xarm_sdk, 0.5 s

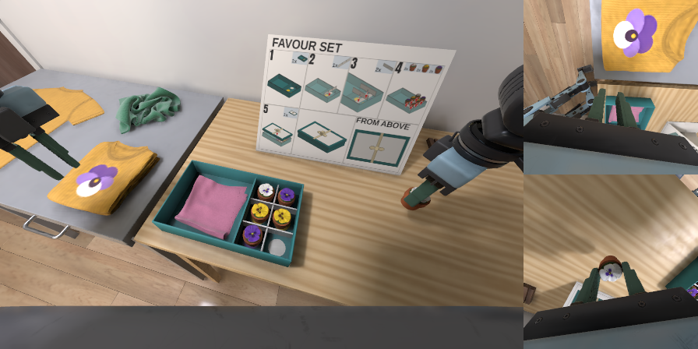R 407 -312 114, 1 0 -100, -49 87 -1, 40. L 428 357 171, -7 -15 -99, 90 -43 0, 20. Base. Head 0 53. Camera 214 0 435, 60 0 -80, 0 -100 0
right.set_servo_cartesian([407.2, -311.8, 113.8, -179.6, 0.5, -150.4])
right.set_gripper_position(309)
left.set_servo_cartesian([428.0, 356.6, 171.1, 179.9, 9.7, 64.5])
left.set_gripper_position(153)
base.move(0.0, 0.0, 0.0)
head.move(0.0, 53.2)

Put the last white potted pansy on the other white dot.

right.set_servo_cartesian([378.4, -189.2, 113.8, -180.0, 0.5, -150.3])
right.set_gripper_position(235)
left.set_servo_cartesian([428.0, 356.7, 170.8, 179.9, 9.7, 64.5])
